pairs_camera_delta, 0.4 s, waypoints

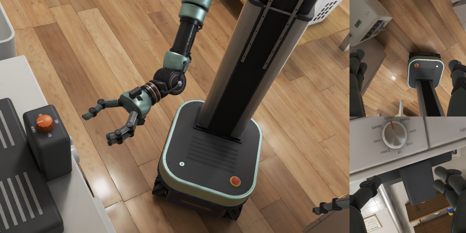R -185 25 969, -73 52 -45, 68 53 -50, 83, tips 0 -51 146, 12 49 147, -12 49 147. L 392 231 866, -18 57 80, -95 -31 0, 126, tips 0 75 145, 12 -74 147, -12 -74 147. Camera 1674, 18 -57 -80

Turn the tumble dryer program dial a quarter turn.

R: position x=-6 y=+6 z=-19 rotation rx=-4.7 ry=+4.2 rz=+10.8 thumb thumb_x=+0 thumb_y=+0 thumb_z=+0 index index_x=+0 index_y=+1 index_z=+0 middle middle_x=+0 middle_y=+1 middle_z=+0 | L: position x=+0 y=+0 z=+0
